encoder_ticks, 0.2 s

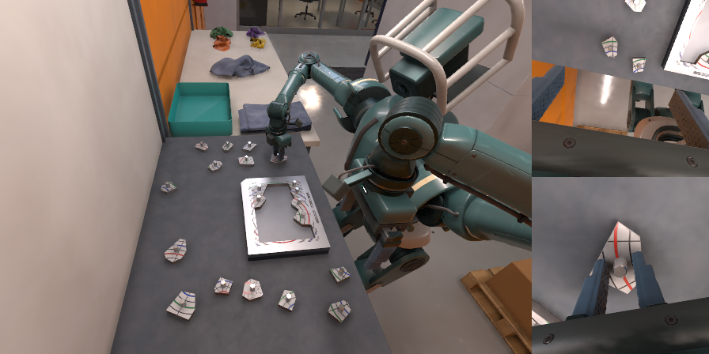R joints 106 72 -119 133 -91 83 34, 299 -287 33, -12 -5 -99, -43 90 0, 26. L joints 6 124 28 118 -43 99 -141, 285 304 325, 0 0 -100, 0 -100 0, 110. Torso joints 373. Base. Camera 502 551 693, -14 -72 -68, -99 13 6
3252,2867,698,3557,1009,2991,2435,26,2114,3461,2371,3395,1556,3174,449,110,373,0,0,2048

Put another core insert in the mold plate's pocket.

3252,2867,699,3557,1009,2991,2435,0,2114,3461,2371,3395,1556,3174,449,110,373,0,0,2048
